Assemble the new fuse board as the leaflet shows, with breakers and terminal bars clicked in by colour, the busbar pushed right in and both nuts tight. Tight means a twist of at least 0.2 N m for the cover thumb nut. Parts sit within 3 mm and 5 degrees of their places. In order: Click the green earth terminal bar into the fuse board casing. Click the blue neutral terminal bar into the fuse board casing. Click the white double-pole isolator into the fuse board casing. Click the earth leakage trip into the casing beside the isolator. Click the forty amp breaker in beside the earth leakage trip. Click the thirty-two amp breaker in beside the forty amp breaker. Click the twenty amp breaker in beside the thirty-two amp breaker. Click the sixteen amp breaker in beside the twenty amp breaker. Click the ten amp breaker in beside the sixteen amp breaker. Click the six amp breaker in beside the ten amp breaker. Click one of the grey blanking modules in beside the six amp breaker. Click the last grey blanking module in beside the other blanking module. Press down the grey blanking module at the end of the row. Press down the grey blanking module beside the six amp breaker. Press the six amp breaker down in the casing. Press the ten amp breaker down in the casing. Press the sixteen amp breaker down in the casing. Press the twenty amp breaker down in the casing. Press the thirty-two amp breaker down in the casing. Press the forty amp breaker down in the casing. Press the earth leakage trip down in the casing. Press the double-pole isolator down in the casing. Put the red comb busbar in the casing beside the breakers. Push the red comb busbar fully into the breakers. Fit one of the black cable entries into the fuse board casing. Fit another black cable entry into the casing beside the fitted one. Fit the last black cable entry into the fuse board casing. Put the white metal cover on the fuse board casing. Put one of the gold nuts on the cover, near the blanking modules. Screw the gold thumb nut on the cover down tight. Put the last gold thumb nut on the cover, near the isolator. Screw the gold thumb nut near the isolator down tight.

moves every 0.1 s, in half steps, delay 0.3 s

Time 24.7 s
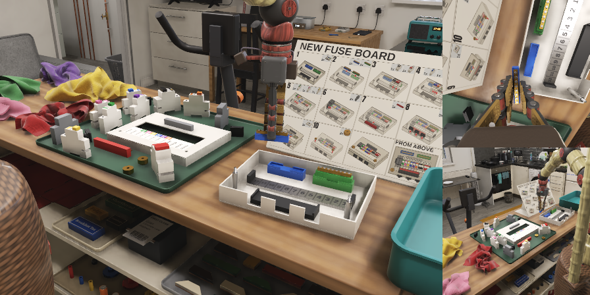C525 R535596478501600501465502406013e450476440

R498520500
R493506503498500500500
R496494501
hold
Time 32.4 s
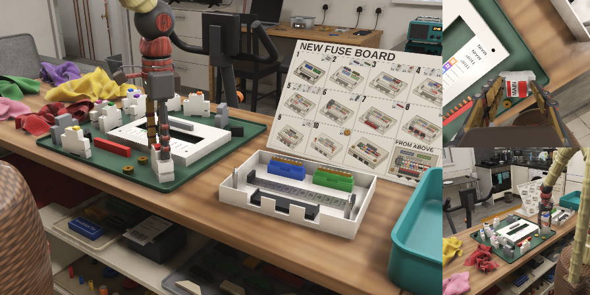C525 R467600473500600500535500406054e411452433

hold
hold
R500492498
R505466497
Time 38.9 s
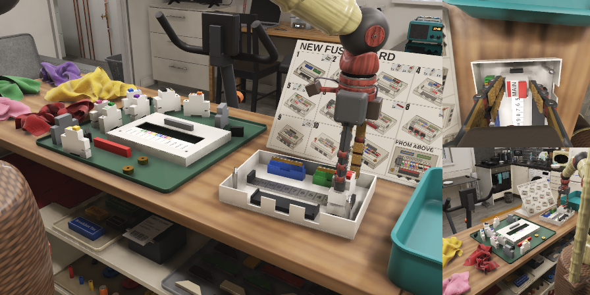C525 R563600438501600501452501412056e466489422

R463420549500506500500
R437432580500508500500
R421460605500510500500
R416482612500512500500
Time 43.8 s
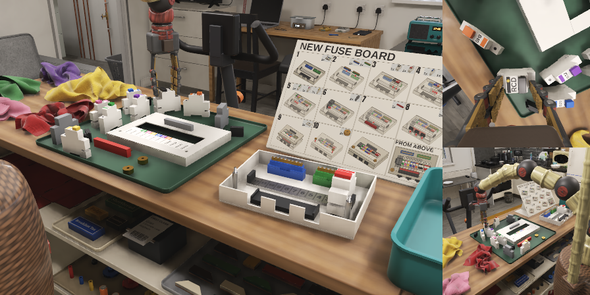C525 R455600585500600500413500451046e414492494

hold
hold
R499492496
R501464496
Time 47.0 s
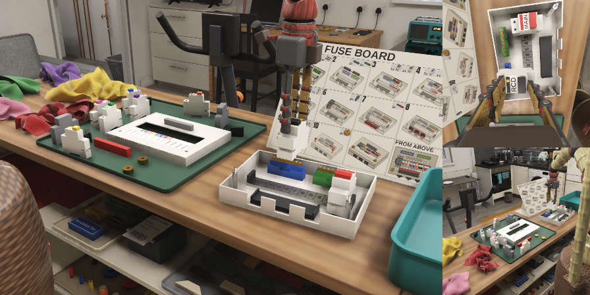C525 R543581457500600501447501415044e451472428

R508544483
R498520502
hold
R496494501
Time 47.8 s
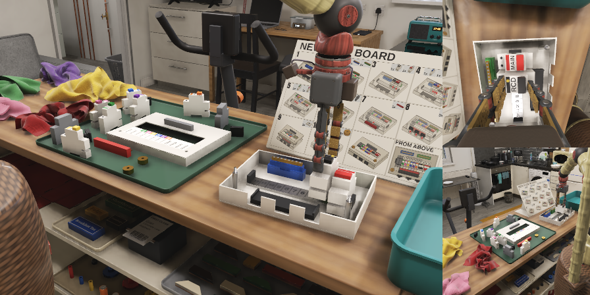C525 R553593443501600501452502412044e458479423

R495494505
hold
hold
hold
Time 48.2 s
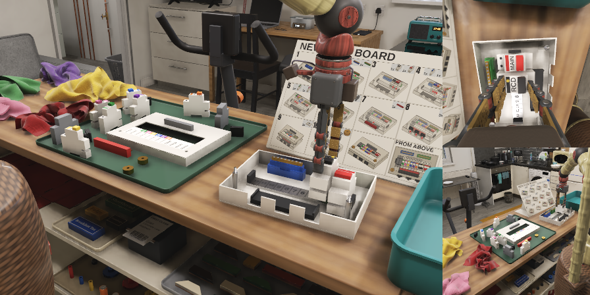C525 R553593443501600501452502412044e458479423

R500504498498500500500
R502514498
R502520498
R500516500
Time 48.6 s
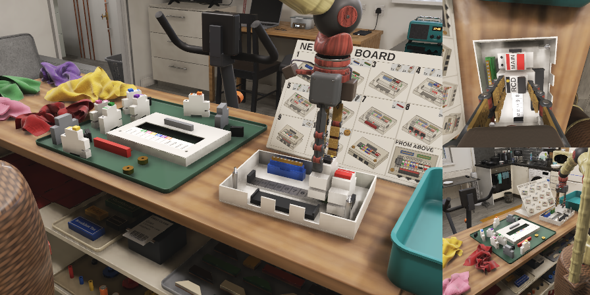C525 R553593443501600501452501412044e458479424

R498510500
R496506499
R496508499
R496512499
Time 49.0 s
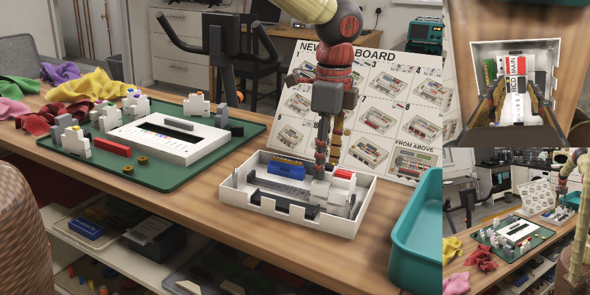C525 R554598443501600500452501412044e460482424

R496516499
R496520499
hold
hold
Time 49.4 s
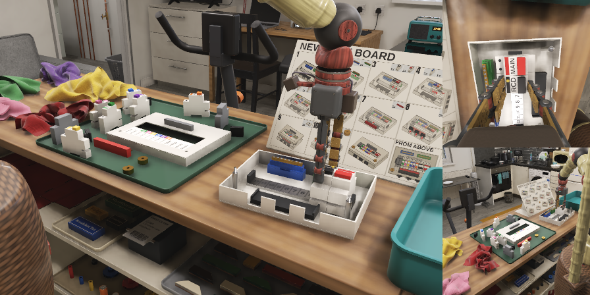C525 R554599443501600500452501412044e460482424

R496512501
R496504501
hold
R496502501
hold
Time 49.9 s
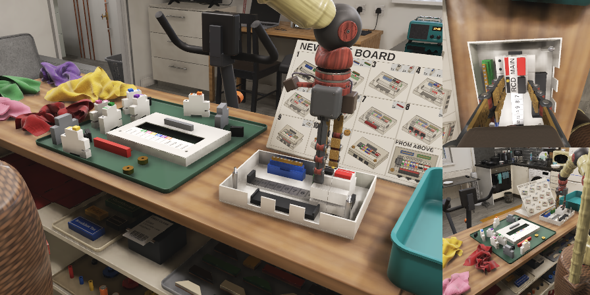C525 R554599443501600500452501412044e461483424

hold
R496496501
R496490501
hold
R496488501
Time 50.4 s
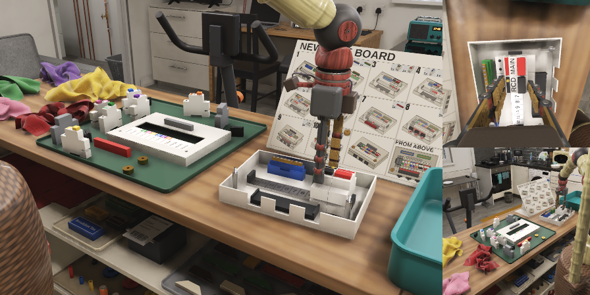C525 R554599443501600500452501412044e460483424

hold
hold
R498494502
R498500502500500500512
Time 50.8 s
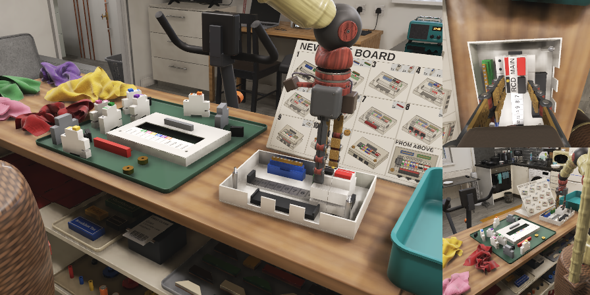C525 R554599443501600500452501412044e460482424

R496502501
hold
hold
R498498500
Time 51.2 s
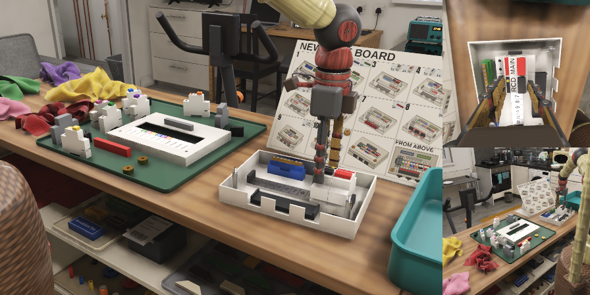C525 R554599443501600500452501412045e460482424

hold
R496492499
R492466507500498500500
R488438518500492500504
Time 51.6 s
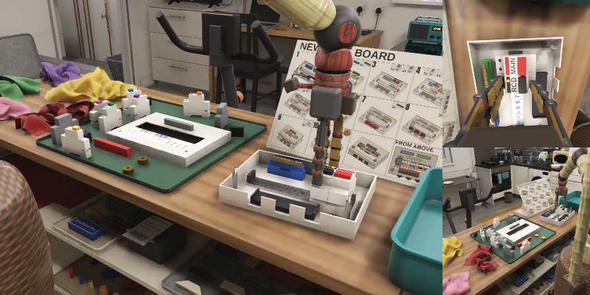C525 R554600443501600500452501412056e460483424

R471420549500478500500
R450430579500466500500
R436456605500456502500
R434482614500450502500
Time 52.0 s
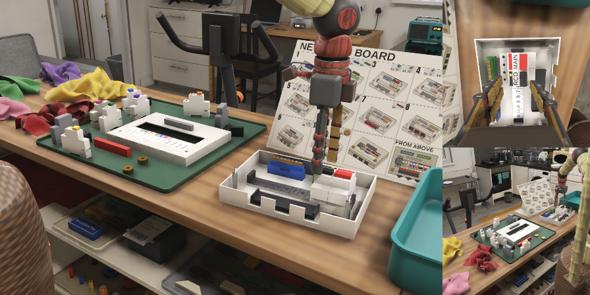C525 R551590447501600500458501409056e456477426

R431500618500448502500
R433500616500450500500
R429502615500450502500
R429500615502448500500
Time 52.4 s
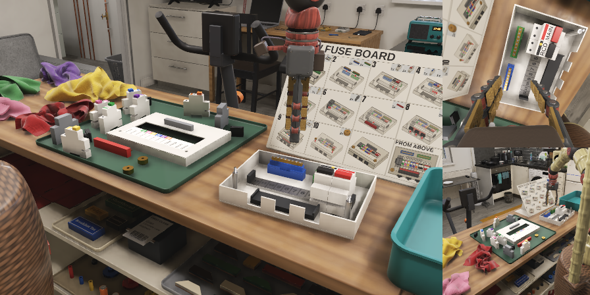C525 R539585470501600500490500400060e448472435

R429500617502448500500
R431500616502450500500
R431502616500450502500
R431504616500450502500
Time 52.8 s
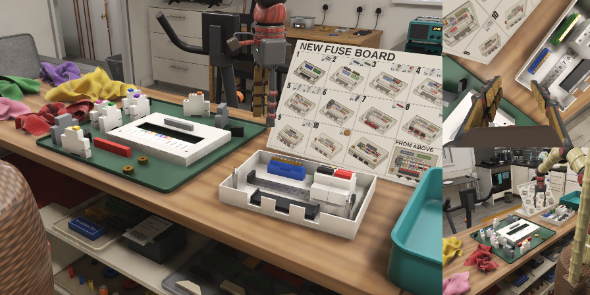C525 R523586496501600500530499405060e441471446

R431502616502448502500
R434500614502448500500
R432500612502450500500
R432502614502450500500
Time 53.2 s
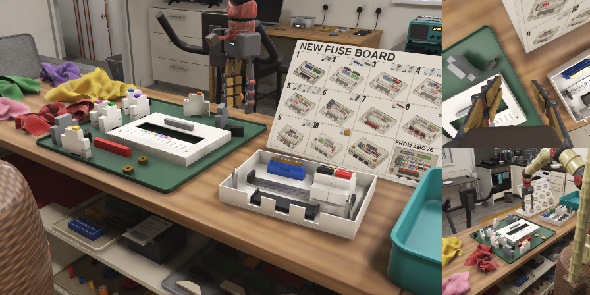C525 R511587518501600499558499419060e436473458

R434502614502450502500
R434502614502450502500
R434502614502450500500
R435502610504450501500
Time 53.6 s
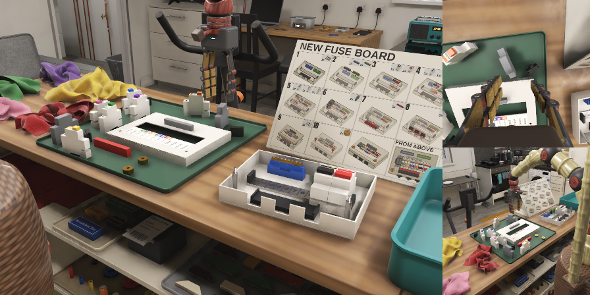C525 R497588541501600499583499445060e431477470

R444500594504456501500
R456500570502466500500
R475498538502482500500
R491496512
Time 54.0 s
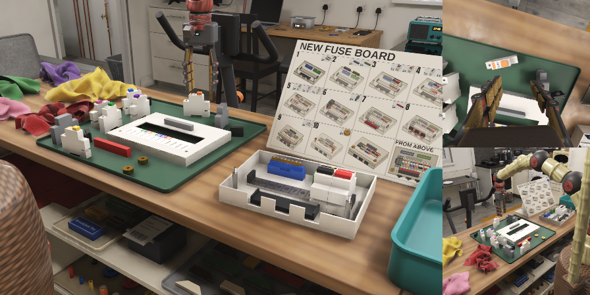C525 R483589564500600499597499476060e426485482

hold
hold
hold
hold
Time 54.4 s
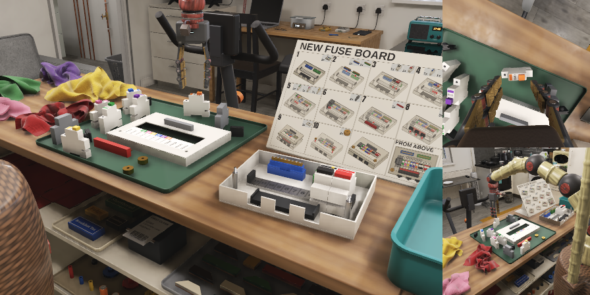C525 R480589570500600500599500484060e425487485

hold
R501496494
R502496492
hold
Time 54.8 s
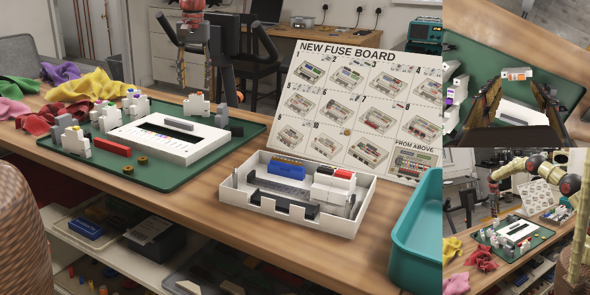C525 R480589570500600500599500484060e425487485

hold
hold
R497522493
R497546493500498500500
R498556491
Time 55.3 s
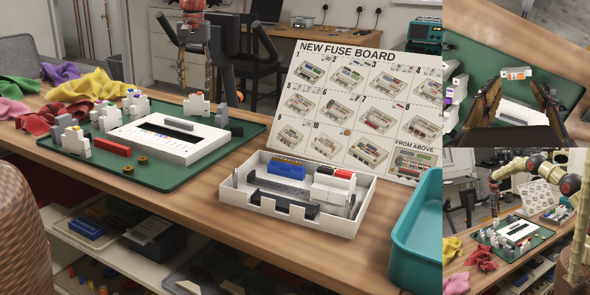C525 R481589569500600500599500484060e425487485

R499540496500500500470
R499520496
hold
hold
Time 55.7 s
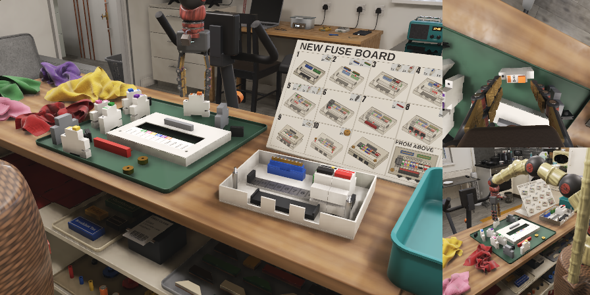C525 R481598569500600500599500485060e426491486

hold
hold
hold
hold
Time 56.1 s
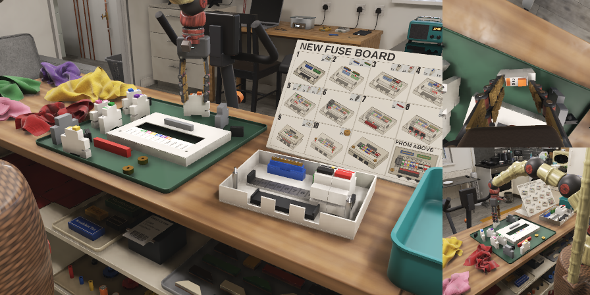C525 R480600568500600500599500484045e426491486

hold
hold
R499492496
R499466496
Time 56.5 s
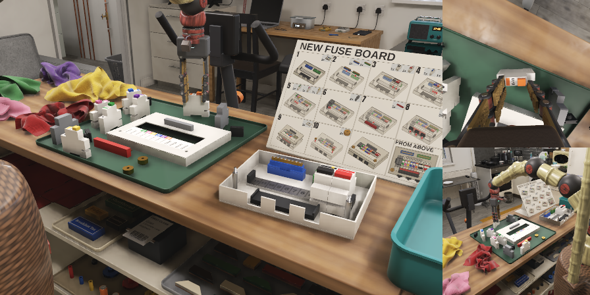C525 R480600568500600500599500484044e426491486

R501432494
R511396480502508500500
R522386456502518500500
R539406425500534500500
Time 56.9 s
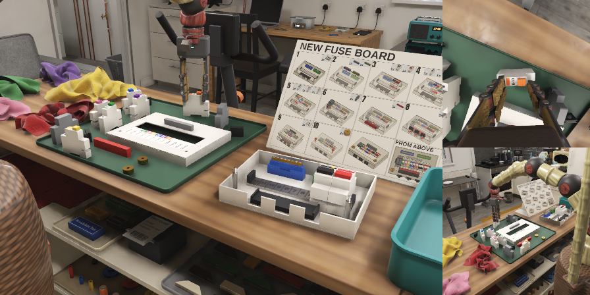C525 R480597568500600500599500484044e426488485

R551440399498544500500
R560476384498552500500
R563494381500554500500
R560502378500554500500
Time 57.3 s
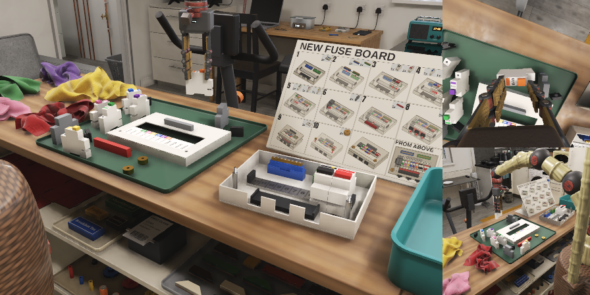C525 R486577558500600500595500468044e426476474

R560502378500552500500
R560500378498554500500
R560502378498554500500
R562502378498554498500
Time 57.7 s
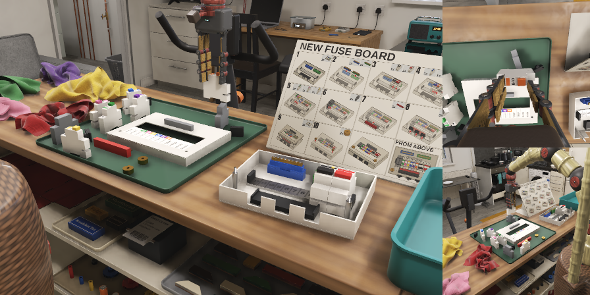C525 R499577534500600501577501436044e430470461

R562502378498554498500
R562502378498554500500
R563500381500554500500
R561502380500552500500
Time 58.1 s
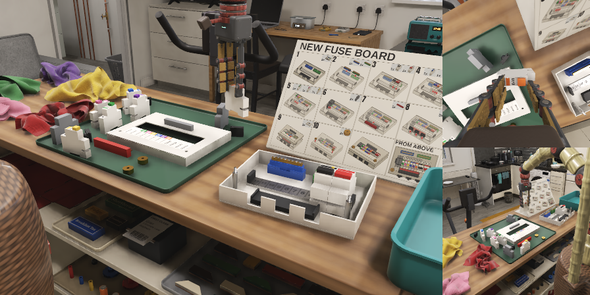C525 R512578510501600501547500412044e434467450

R562504378500554498500
R562504378498554498500
R559502380498554500500
R559506382498552500500
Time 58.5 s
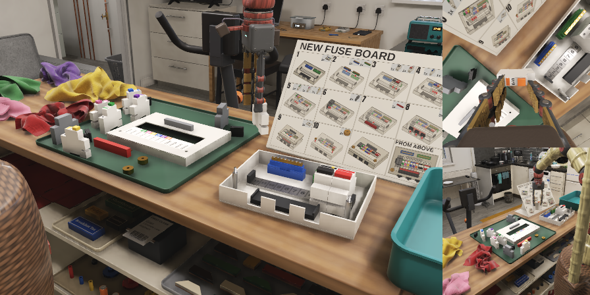C525 R525579486500600501511501401044e440466439

R558512384498552498500
R551532399498546498500
R540550419500538498500
R523552454500522500500
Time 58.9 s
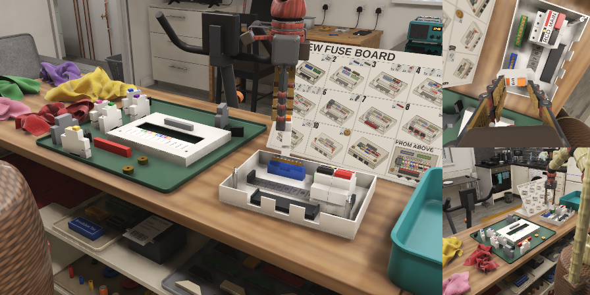C525 R538581461500600501473501404044e447469429

R508540483
R496520501498500498500
Re512504509
hold
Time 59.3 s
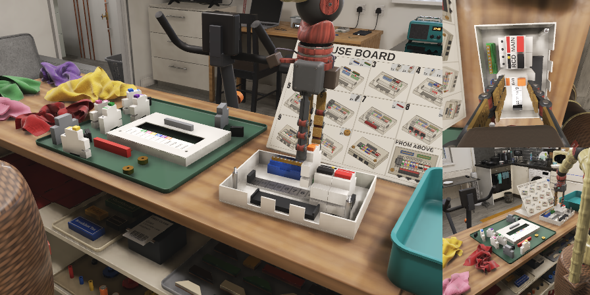C525 R546591447500600501452501412044e453475425

R498496500
hold
hold
hold
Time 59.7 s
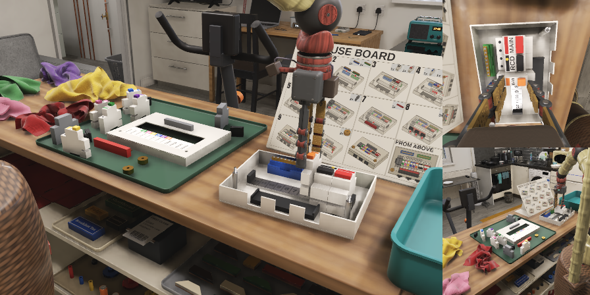C525 R545592447501600501452501412044e453474425

R495494505
hold
R495496503
hold
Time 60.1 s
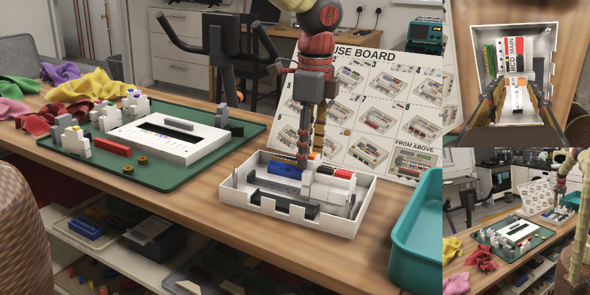C525 R545593447501600501452501412044e453475425

hold
hold
R498506498
R501516496500500502500
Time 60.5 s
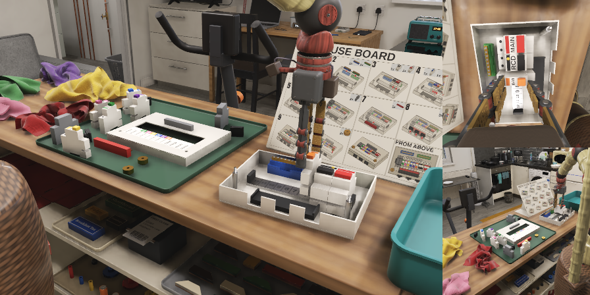C525 R545593448501600501452501412044e453475426

R503520497
R502516498
R498510500
R494508499
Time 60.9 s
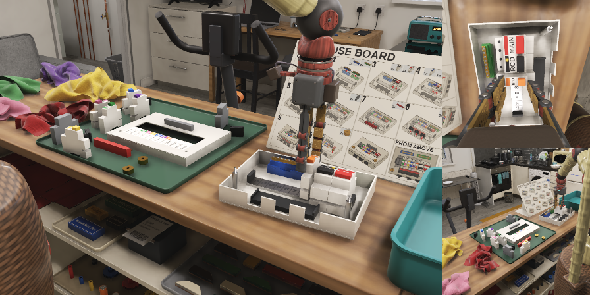C525 R546597447500600501452500412044e456477426

R496508499
R498512500
R498514500
R498520502
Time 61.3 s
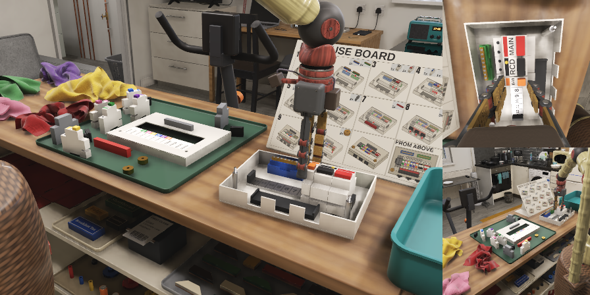C525 R546599447500600501452501412044e456478426

hold
hold
R496510499
R496504499
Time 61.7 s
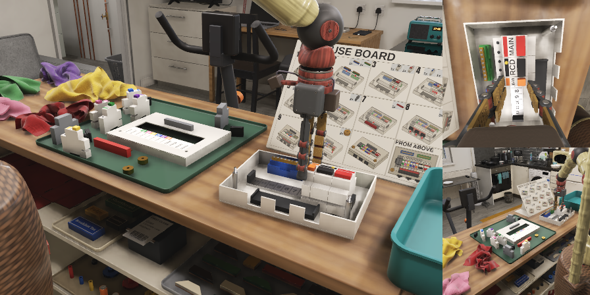C525 R546599447500600500452501412044e457479426

R496502501
hold
hold
R496496501
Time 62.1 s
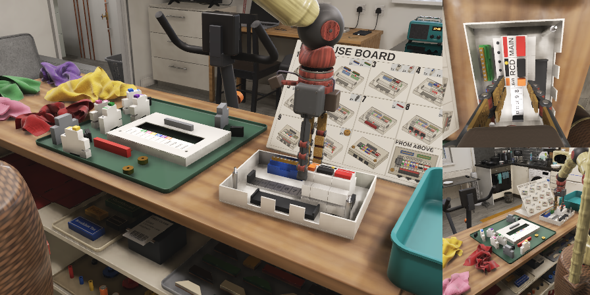C525 R546599447500600501452501412044e457479426

R496490501
hold
hold
R496496501
R496500501500500500512
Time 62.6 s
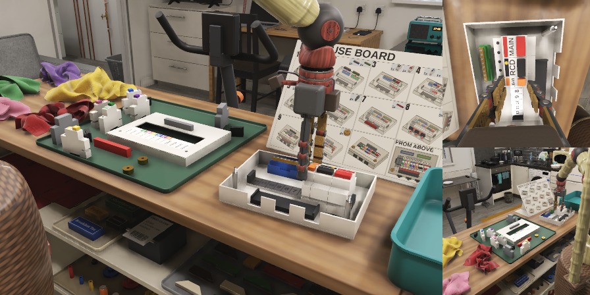C525 R546599447500600501452501412044e456478426

R496502501
hold
hold
hold
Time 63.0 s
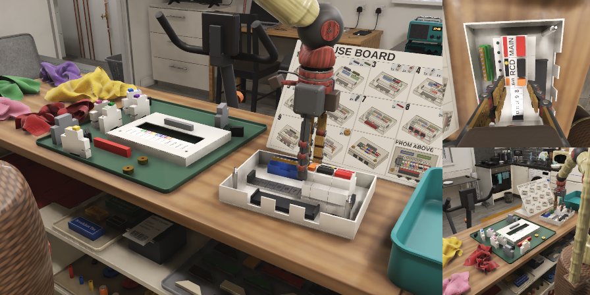C525 R546599447500600501452501412044e456478426

hold
hold
hold
R496492501500498500504
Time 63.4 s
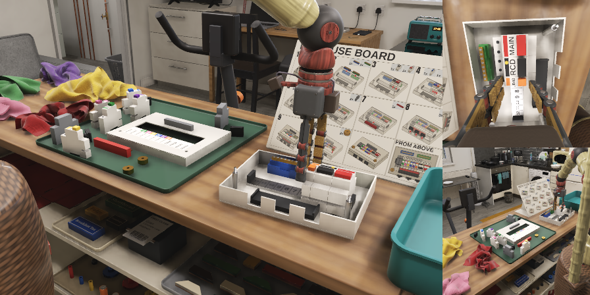C525 R546600447500600500452500412056e457479426

R484476515500488500500
R466458535500474500500
R439456564500454498500
R417468586500436500500
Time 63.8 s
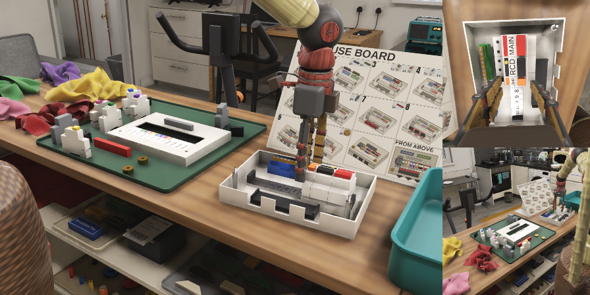C525 R544598449500600501457501410060e456478426

R407484598500426500500
R406492600500424500500
R406494600500424500500
R407494598500424502500
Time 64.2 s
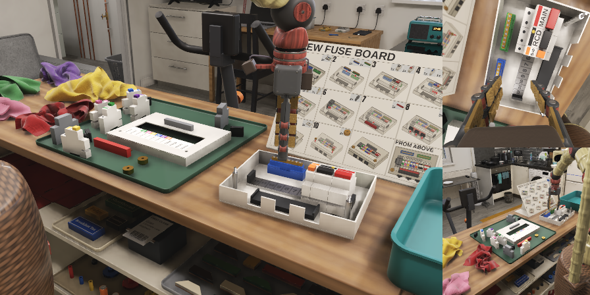C525 R528592466501600500500500400060e445469433

R407494598502424502500
R407494598502424502500
R406496600502424502500
R406494600502424502500
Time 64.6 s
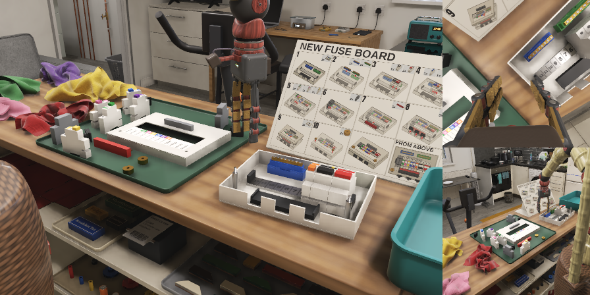C525 R510592487501600500551500414060e435465441

R407496598502426502500
R407494598502426502500
R409494599502424500500
R409494599502424500500
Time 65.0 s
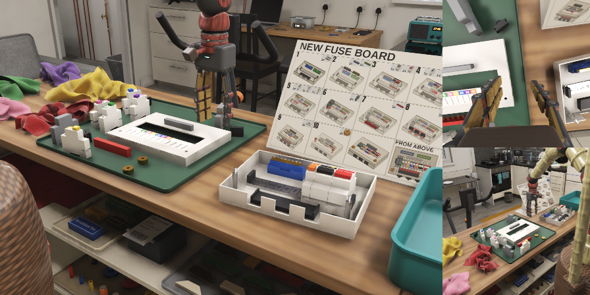C525 R491591507500600500588500452060e426463449

R409494599502424502500
R409494599502424502500
R410494599502424502500
R409496597502426502500
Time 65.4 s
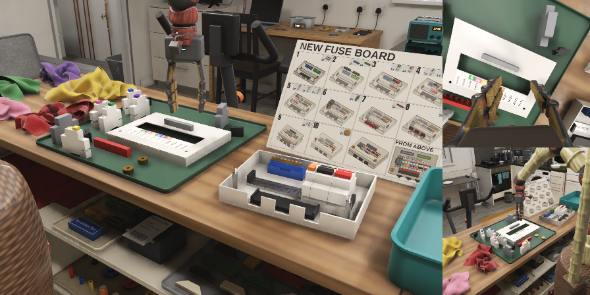C525 R472591528501600500600499504060e417463458

R409496597502426502500
R409494597502424500500
R409494597502424500500
R411494595502426502500
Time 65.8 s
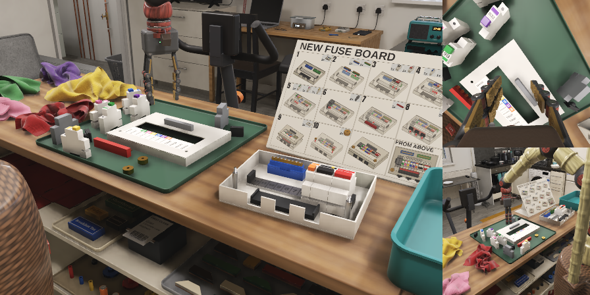C525 R455591545500600499587500548060e410466468

R423494581502438502500
R441494563502452502500
R466496531502472500500
hold
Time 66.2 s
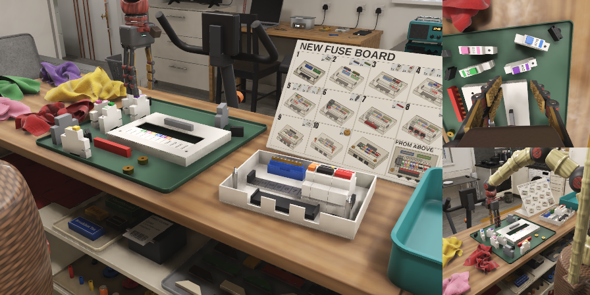C525 R436590567500600499549501587060e403470479

R500494498
hold
hold
R498498498
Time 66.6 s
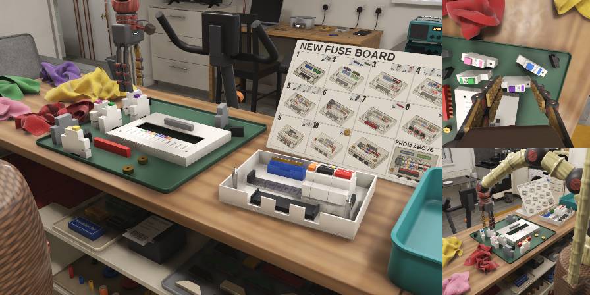C525 R433590569500600500542500591060e401472481

hold
R501496494
R502496492
hold
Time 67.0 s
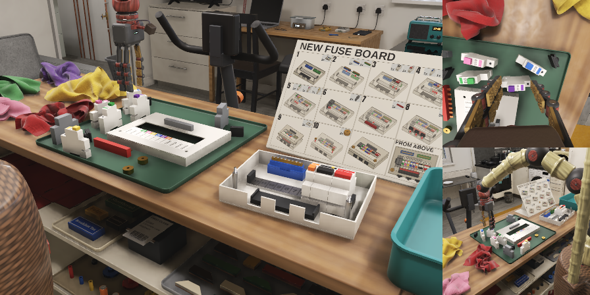C525 R433590570500600500542500591060e401472481

hold
hold
R498520498
R499542496
R499552494
